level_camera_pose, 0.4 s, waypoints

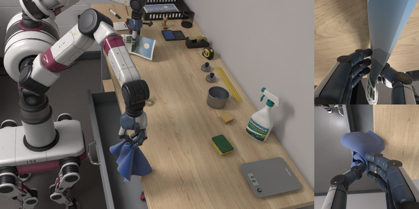R 5 912 783, 1 100 0, 96 -1 27, 2, tips 0 -8 145, 23 6 145, 0 12 148, -23 6 145. L -29 1029 1650, -5 100 -3, 1 -3 -100, 2, tips 0 23 144, 23 3 145, 0 3 146, -23 3 146. Camera 2029, 7 68 73, 99 -11 0
R501728446501600500596499527002t500500500i500500500m500500500r500500500 L493757663495600497501497400002t500500500i500500500m500500500r500500500

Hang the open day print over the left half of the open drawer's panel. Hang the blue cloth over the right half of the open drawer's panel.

R497728446500600500596500527000t500506498m500492497r500499500 L483751632486598488542495409001t500499500i500501500r500501500
